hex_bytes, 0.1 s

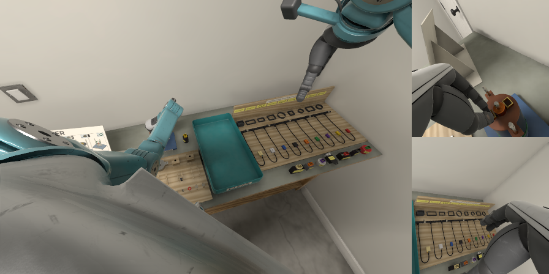R 225 205 310, 0 100 0, 55 0 84, 96, tips 15 -12 123, 21 106 124, 4 106 125. L -250 635 525, -4 97 23, 98 0 17, 0, tips 15 -37 124, 16 -59 125, 7 -45 62. Base. Camera 782, 0 79 61, 100 0 0

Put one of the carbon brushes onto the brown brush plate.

8008008008008008000008008008008008008008008008007FB80180D8057F27F2FFF800800800800800800800800800800800800
